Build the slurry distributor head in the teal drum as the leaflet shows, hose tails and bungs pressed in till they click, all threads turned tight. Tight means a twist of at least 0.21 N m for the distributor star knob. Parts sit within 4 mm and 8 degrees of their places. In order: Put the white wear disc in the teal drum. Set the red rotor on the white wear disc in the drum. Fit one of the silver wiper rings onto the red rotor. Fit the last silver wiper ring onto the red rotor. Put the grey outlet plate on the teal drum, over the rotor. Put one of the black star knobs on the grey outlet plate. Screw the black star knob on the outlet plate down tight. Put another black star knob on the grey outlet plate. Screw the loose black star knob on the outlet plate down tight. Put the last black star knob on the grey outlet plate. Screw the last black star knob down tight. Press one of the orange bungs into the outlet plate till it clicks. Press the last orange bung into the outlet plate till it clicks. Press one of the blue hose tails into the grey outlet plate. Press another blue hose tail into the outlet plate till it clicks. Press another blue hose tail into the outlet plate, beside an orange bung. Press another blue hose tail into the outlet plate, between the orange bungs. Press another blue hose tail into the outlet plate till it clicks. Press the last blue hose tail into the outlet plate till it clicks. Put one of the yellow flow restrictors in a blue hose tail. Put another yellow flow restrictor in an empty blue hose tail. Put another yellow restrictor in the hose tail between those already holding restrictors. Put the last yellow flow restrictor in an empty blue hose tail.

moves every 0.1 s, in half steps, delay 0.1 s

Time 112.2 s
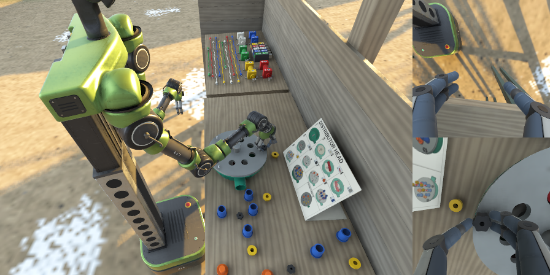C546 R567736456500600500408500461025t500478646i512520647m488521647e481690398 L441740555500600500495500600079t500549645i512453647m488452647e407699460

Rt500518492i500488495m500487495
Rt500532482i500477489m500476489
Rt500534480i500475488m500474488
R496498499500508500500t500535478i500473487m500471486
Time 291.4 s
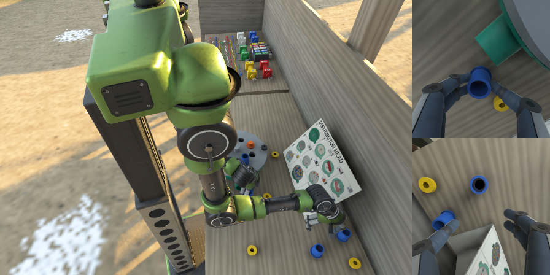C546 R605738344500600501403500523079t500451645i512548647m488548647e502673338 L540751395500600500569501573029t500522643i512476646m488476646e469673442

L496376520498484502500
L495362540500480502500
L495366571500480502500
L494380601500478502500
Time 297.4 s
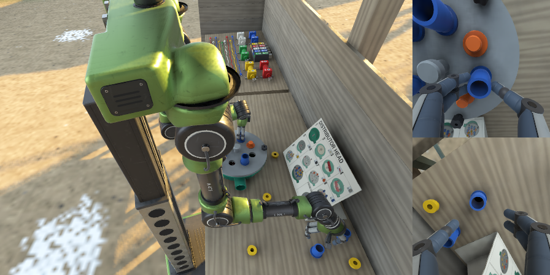C546 R601740333500600501410500543079t500451645i512548647m488548647e500673337 L537731477500600495523505597035t500525643i512472646m488473646e451672438

L494460509t500525501i500480500m500480500
L477450538502500498500t500521501
L458452573504500499500t500513501m500488500
L440468608506500499500i500496500
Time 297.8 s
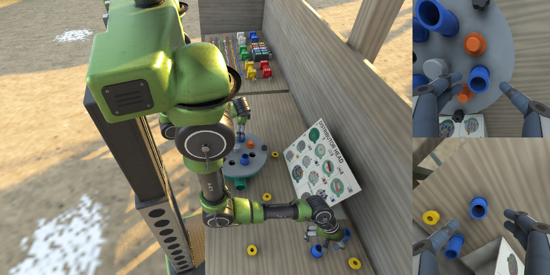C546 R601742332500600501412499547079t500451645i512548647m488548647e501673337 L537726478500600495523505597071t500545645i512456647m488457646e450672438

L429486628508500500500
L423506637508500500500
L422520641
L425532639
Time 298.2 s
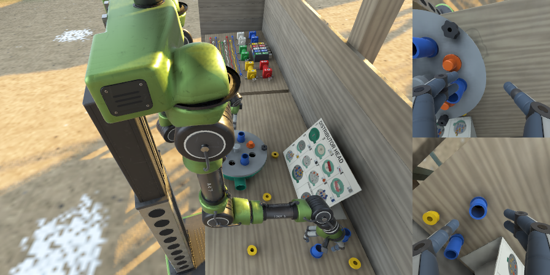C546 R601742332500600500412499547079t500451645i512548647m488548647e501673337 L525723500500600498523502597080t500549645i512452646m488452646e453671431

L426540633
L436550615
L447556593
L465558560
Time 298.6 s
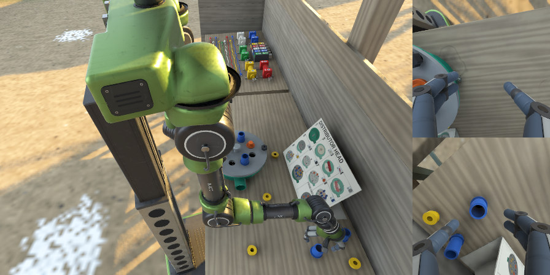C546 R601742332500600500412499547079t500451645i512548647m488548647e501673337 L514730520500600499523501597080t500549645i512452646m488452646e461673434

L481552533
L492536510
R498500498
hold
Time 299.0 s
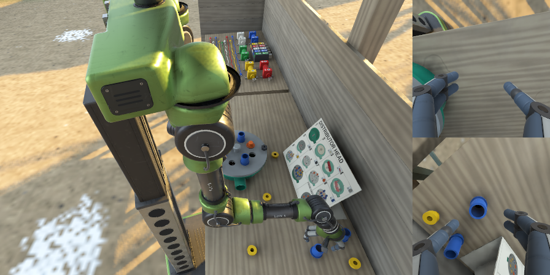C546 R601742332500600500412499547079t500451645i512548647m488548647e501673337 L511737526500600499523501597080t500549645i512452646m488452646e463673435

hold
hold
R499510494t500505501i500497500m500497500
R501522488498500498500t500513501i500489500m500489500
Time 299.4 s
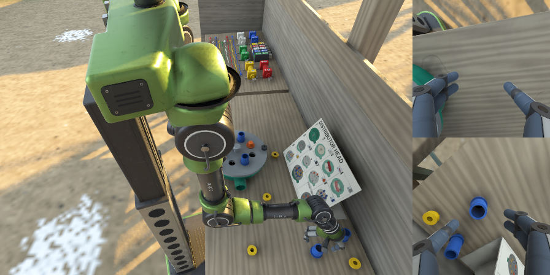C546 R601742331500600500412499547079t500451645i512548647m488548647e501673337 L511738526500600500523500597080t500549645i512452646m488452646e463673435

R499536484t500512500
R499542484t500511500i500488500m500489500
R499542487t500512500i500488500m500488500
R500536492t500512500i500488500m500488500
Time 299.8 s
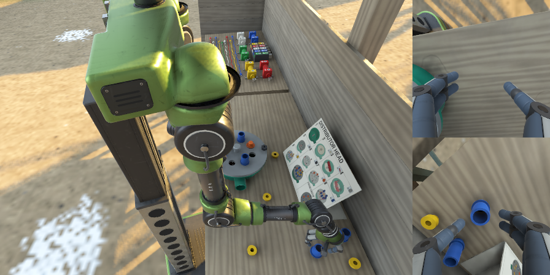C546 R601747330500600500412500547057t500463646i512538647m488538647e501673337 L511738526500600500523500597080t500549645i512452646m488452646e463673435

R501524496t500512500i500487500m500487500
Rt500506499i500494499m500494499
R498504500t500505500i500494500m500494500
Rt500508497i500494498m500493498
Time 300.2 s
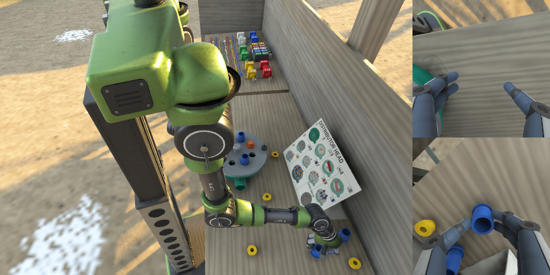C546 R602752329500600500412501547033t500475646i512525647m488526647e503673337 L511738526500600500523500597080t500549645i512452646m488452646e463673435

Rt500524490i500482494m500481494
Rt500536481i500472489m500471488
Rt500536480i500471488m500469487
hold
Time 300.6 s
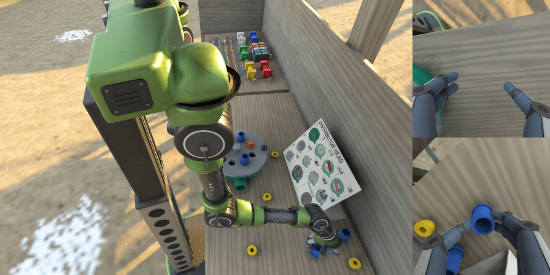C546 R601752329500600500412501547029t500478644i512524646m488525647e503673337 L511738526500600500523500597080t500549645i512452646m488452646e463673435

R498488500t500535481i500469487m500467486
R498466500500498500500t500536480i500468486m500466485
R489438514500490500500
R469414538500478500500
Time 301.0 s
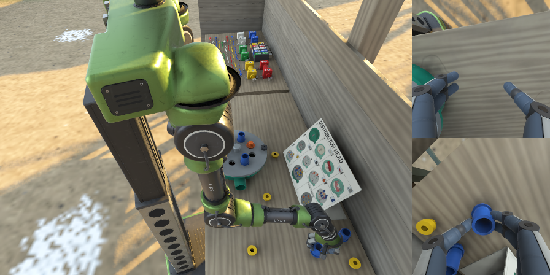C546 R601749329500600500412500547028t500479644i512524646m488525647e502673337 L511738526500600500523500597080t500549645i512452646m488452646e463673435

R444410572502466502500
R421424602502458502500
R406442621501454504500
R400454632501452504500
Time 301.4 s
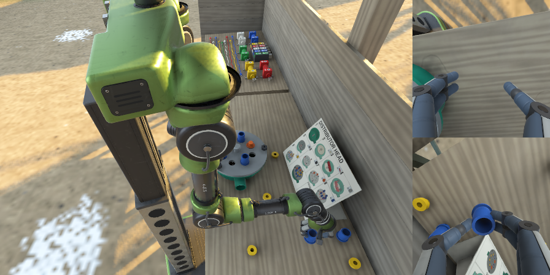C546 R593736340500600500405500530028t500479644i512524646m488525647e493673337 L511738526500600500523500597080t500549645i512452646m488452646e463673435

R397462635501452504500
R397464637503452505500
R394466639503452503500
R394468639503452503500
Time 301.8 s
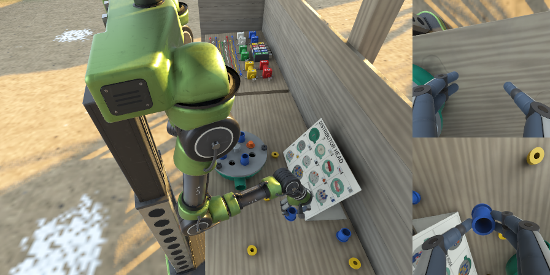C546 R577730362498600499400498504028t500479644i512524646m488525647e481672331 L511738526500600500523500597080t500549645i512452646m488452646e463673435

R392472638502454502500
R392476638502454502500
R392480640502454502500
R392486640502452502500
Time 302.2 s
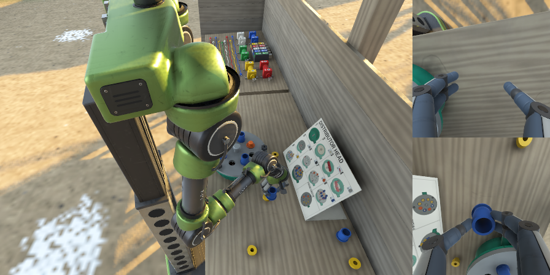C546 R560725384498600498403497478028t500479644i512524646m488525647e481671323 L511738526500600500523500597080t500549645i512452646m488452646e463673435

R391488642502452502500
R391492642502452502500
R391492642502452502500
R391492642502452502500
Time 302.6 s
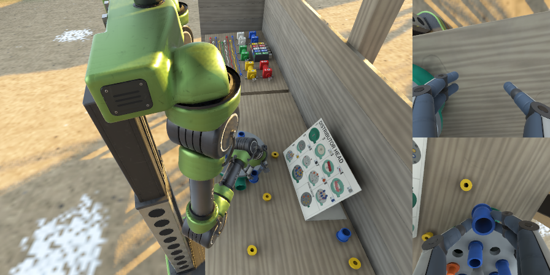C546 R543723407498600497412497453028t500479644i512524646m488525647e489672322 L511738526500600500523500597080t500549645i512452646m488452646e463673435

R395494635502456502500
R404496622502460502500
R421504600502468502500
R444512572502478500500
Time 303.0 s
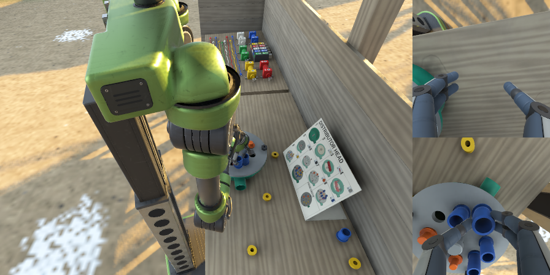C546 R525723429498600497427496431028t500479644i512524646m488525647e497673335 L511738526500600500523500597080t500549645i512452646m488452646e463673435

R464516543502486500500
hold
hold
R498500502
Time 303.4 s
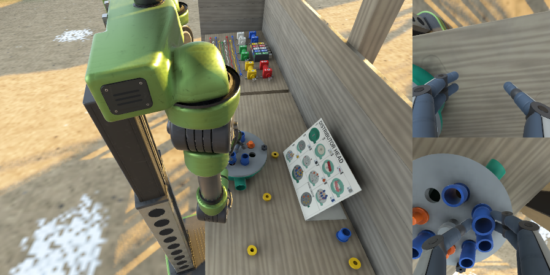C546 R521725435498600497431496427028t500479644i512524646m488525647e497673339 L511738526500600500523500597080t500549645i512452646m488452646e463673435

Rt500535481i500468485m500466484
hold
hold
R501502496502500502500
R503506495
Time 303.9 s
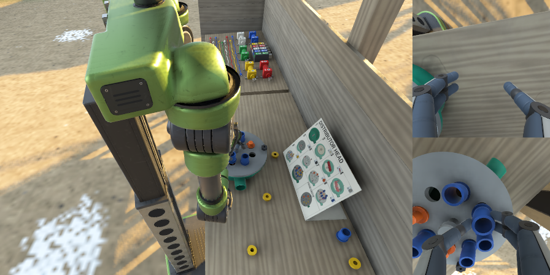C546 R521725435497600497432496427028t500479644i512524646m488525647e497673339 L511738526500600500523500597080t500549645i512452646m488452646e463673435

R504510493
R501512494502500500500
R499514496
R498516498
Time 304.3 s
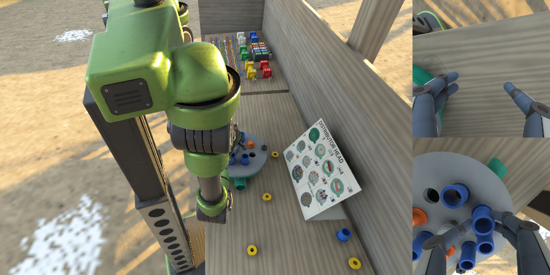C546 R522727435497600498432496427028t500479644i512524646m488525647e497673338 L511738526500600500523500597080t500549645i512452646m488452646e463673435

R498516498
R498514498
R498514498
R498510498
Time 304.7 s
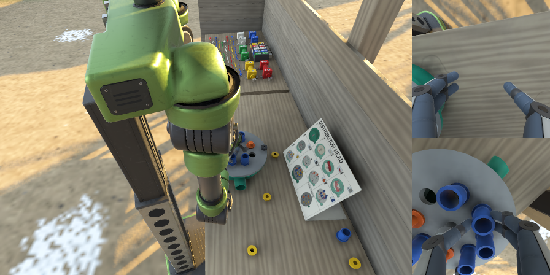C546 R522729435497600498432496427028t500479644i512524646m488525647e497673338 L511738526500600500523500597080t500549645i512452646m488452646e463673435

hold
R498502498
hold
hold
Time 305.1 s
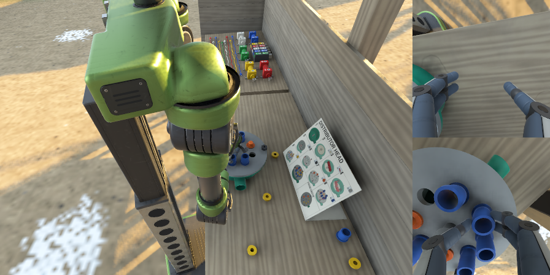C546 R522730435497600498432497427028t500479644i512524646m488525647e497673338 L511738526500600500523500597080t500549645i512452646m488452646e463673435

R500510498
R500520498
R500526498
R500530498
R499530496t500536479i500468487m500467486
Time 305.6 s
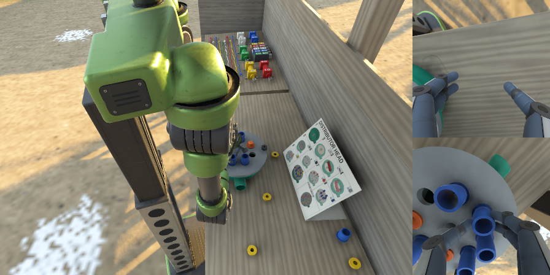C546 R522731435497600499432497427028t500479644i512524646m488525646e497673338 L511738526500600500523500597080t500549645i512452646m488452646e463673435

hold
R499518496
R499506496
R499498496
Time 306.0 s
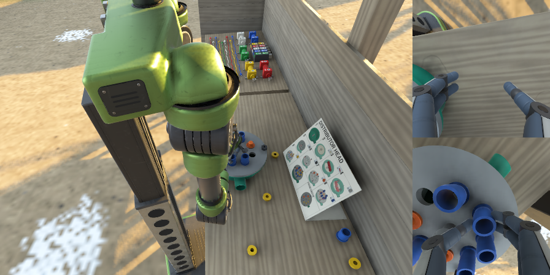C546 R522731435497600499432497427028t500480643i512525645m488526646e497673338 L511738526500600500523500597080t500549645i512452646m488452646e463673435

R499492496
R499490496
hold
hold
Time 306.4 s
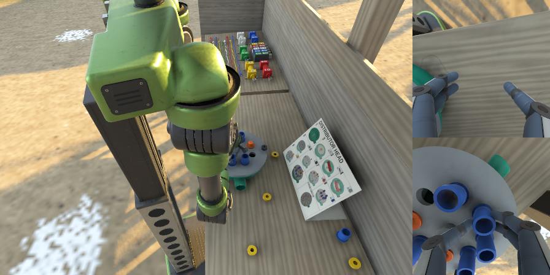C546 R522731435496600498432496427028t500480643i512525646m488526646e497673338 L511738526500600500523500597080t500549645i512452646m488452646e463673435

hold
R499494496t500528487i500475491m500474491
Rt500510497i500491498m500491498
Rt500499500i500501500m500501500
R500494498t500498500i500502500m500502500
R500494498t500498500i500503500m500503500
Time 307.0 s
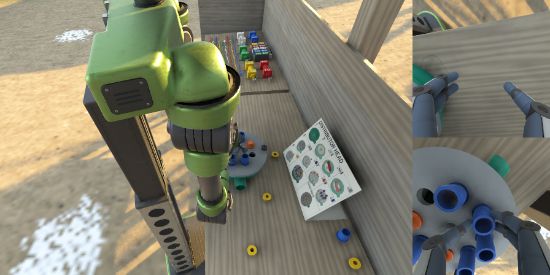C546 R522730435497600498432496427031t500478644i512525646m488527647e497673338 L511738526500600500523500597080t500549645i512452646m488452646e463673435

R500490498t500497500i500504500m500504500
R498472498500502500500t500485501i500512500m500512500
R502450492500506500500t500477501i500519500m500521499
R523430468500516500500t500479501i500518500m500516500
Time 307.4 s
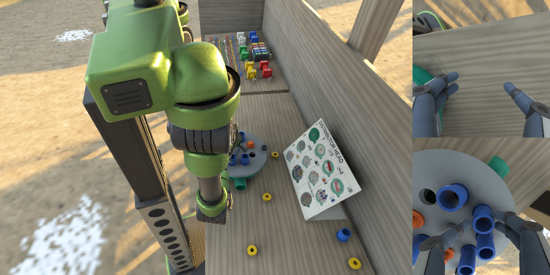C546 R522728435497600498431496427048t500469645i512533647m488535647e497673338 L511738526500600500523500597080t500549645i512452646m488452646e463673435

R548424437500526498500
R576440404502534498500t500494500
R593464381502540498500
R604484367500542498500
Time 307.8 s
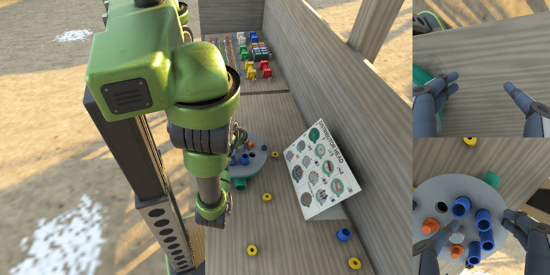C546 R530717425497600500422497438078t500452645i512548647m488548647e495673330 L511738526500600500523500597080t500549645i512452646m488452646e463673435

R608494362499544496500
R610498362499544496500
R610502362499542496500
R612504363499542496500
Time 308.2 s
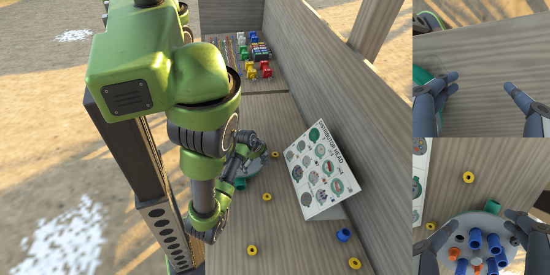C546 R546716406498600501410498456079t500451645i512548647m488548647e490672323 L511738526500600500523500597080t500549645i512452646m488452646e463673435

R615506365499542496500
R622510373499544496500
R630518383499544496500
R639526395498544498500
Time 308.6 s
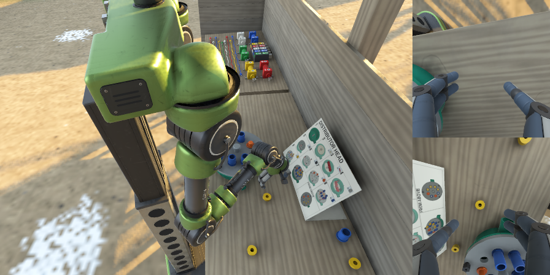C546 R567717383499600502402499481079t500451645i512548647m488548647e483672327 L511738526500600500523500597080t500549645i512452646m488452646e463673435

R645534405498544498500
R652538412498544498500
R653542417498542500500
R655542419498542500500
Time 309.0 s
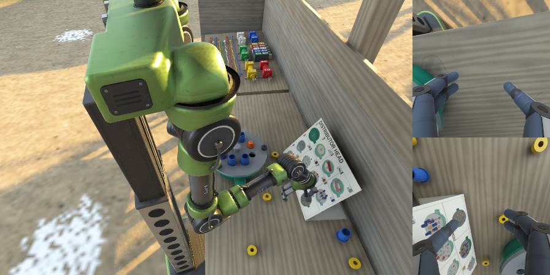C546 R587721370499600502400499502079t500451645i512548647m488548647e491673334 L511738526500600500523500597080t500549645i512452646m488452646e463673435

R655542419498542500500
R654542421498544498500
R650544422498542498500
R636548431498540498500
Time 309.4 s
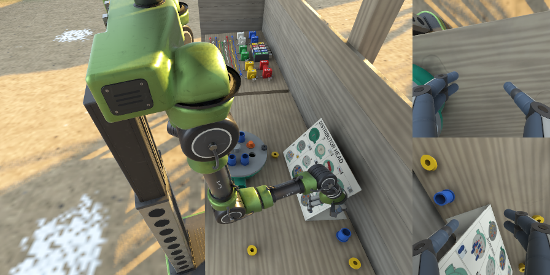C546 R612729357499600501403499526079t500451645i512548647m488548647e511672340 L511738526500600500523500597080t500549645i512452646m488452646e463673435

R613552441498534498500
R576554461498524498500
R542552478498516498500
R516536491
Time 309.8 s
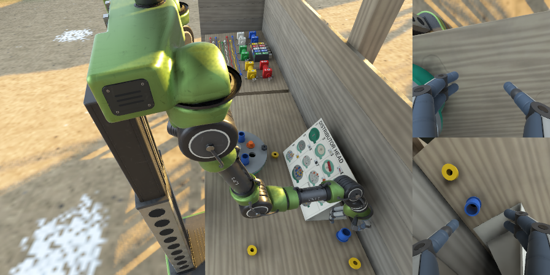C546 R631737347499600501410499545079t500451645i512548647m488548647e531667342 L511738526500600500523500597080t500549645i512452646m488452646e463673435

hold
R500506500
hold
hold
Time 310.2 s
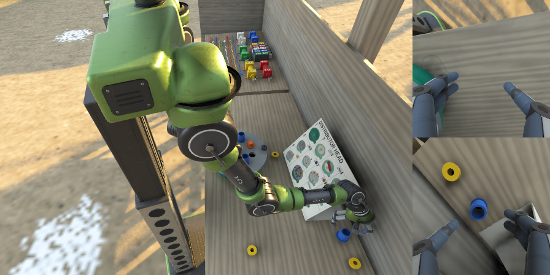C546 R633742346500600501412500548079t500451645i512548647m488548647e535665342 L511738526500600500523500597080t500549645i512452646m488452646e463673435

hold
hold
R501510494t500505500i500496500m500496500
R502522490t500512500i500488500m500488500
R503536486t500512500i500488500
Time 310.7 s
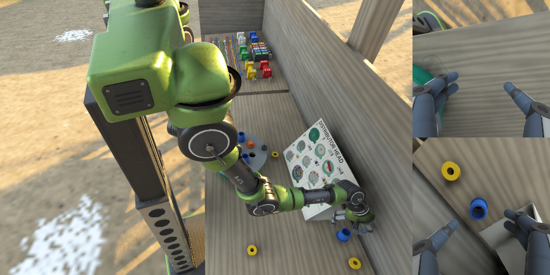C546 R634743346500600500412500548076t500453645i512546647m488546647e535665342 L511738526500600500523500597080t500549645i512452646m488452646e463673435

R505542487t500512500i500488500m500488500
R504542491t500512500i500488500m500488500
R501538494t500512500i500488500m500488500
R498526498t500512500i500488500m500488500
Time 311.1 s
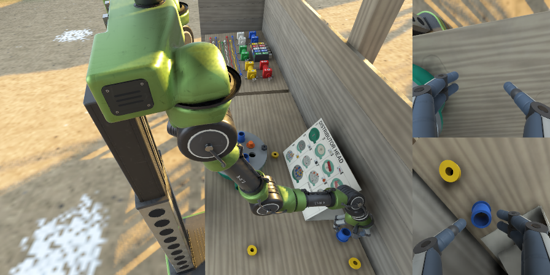C546 R635750344500600500412500548046t500468645i512532647m488532647e539663342 L511738526500600500523500597080t500549645i512452646m488452646e463673435

Rt500504499i500496499m500496499
Rt500517494i500487496m500486496
R496502499t500530486i500477492m500476491
Rt500538478i500470487m500468486
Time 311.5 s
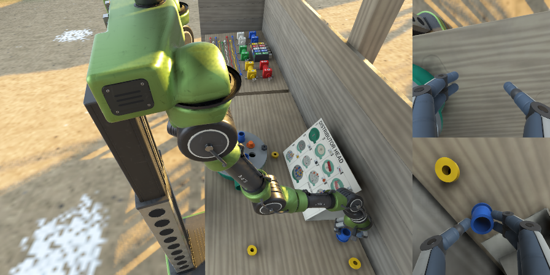C546 R635752344500600500412500548032t500475645i512525646m488525646e540663342 L511738526500600500523500597080t500549645i512452646m488452646e463673435

Rt500534482i500472489m500470488
Rt500528487i500475491m500474490
Rt500524490i500477492m500476491
R498488500
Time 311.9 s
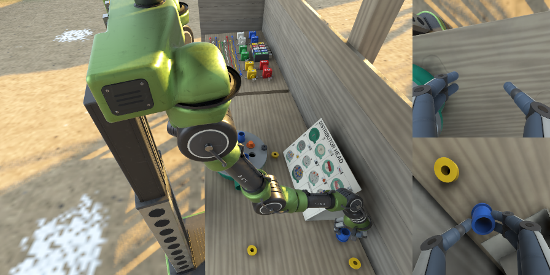C546 R634752344500600501412500548029t500478643i512524646m488525646e540663342 L511738526500600500523500597080t500549645i512452646m488452646e463673435

R498466500500498500500
R482438506
R455414519500496502500
R416412537500494502500
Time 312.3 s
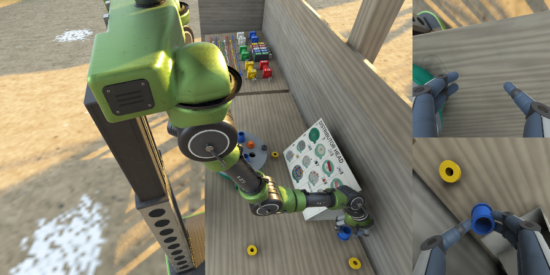C546 R634746345500600501412500547029t500478643i512524646m488525646e537664342 L511738526500600500523500597080t500549645i512452646m488452646e463673435

R382426552500492502500t500528488i500474491m500473490
R357444563502490502500t500532485i500471489m500470488
R346458567502490502500t500535482i500469487m500467486
R344464569501490504500
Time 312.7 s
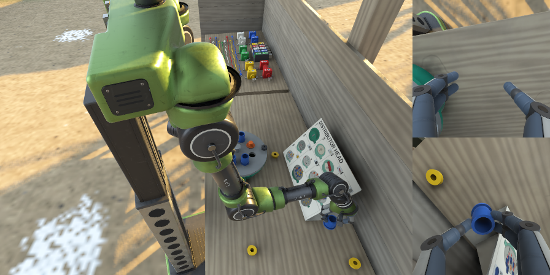C546 R615735353500600500410499543029t500478643i512524646m488524646e519671341 L511738526500600500523500597080t500549645i512452646m488452646e463673435

R344468570501492504500m500468486
R344468570501492504500
R345470573501492504500
R351470582501492504500
